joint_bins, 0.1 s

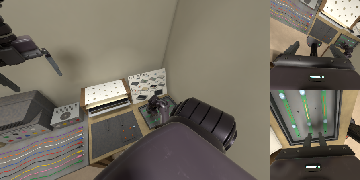R joints -7 -6 51 99 -59 -89 -60, 301 -421 62, 0 0 -100, -93 38 0, 24. L joints 148 -6 -135 68 -77 71 147, 512 24 604, 0 0 -100, 0 -100 0, 110. Torso joints 921. Base. Head -43 47. Camera 113 -56 806, 50 -46 -73, -68 -73 0

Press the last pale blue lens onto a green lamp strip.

120 127 111 134 133 130 139 57 128 128 128 128 128 128 128 255 128 128 128 128 128 128
